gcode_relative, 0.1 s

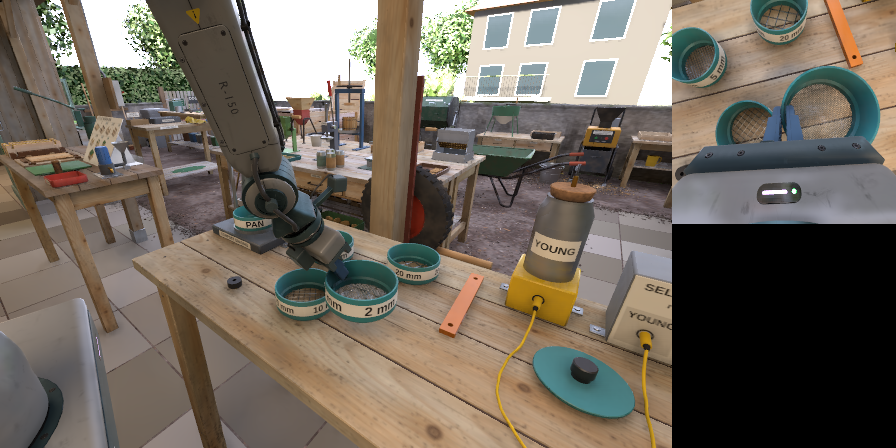R 530 14 105, 55 3 -83, 4 -100 -1, 6. Base. Camera 220 -355 408, 58 71 -40, 77 -64 -1

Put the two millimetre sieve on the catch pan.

G91 G1 X-3.8 Y25.3 Z4.3 A0.2 B-0.1 C2.4 S0.2
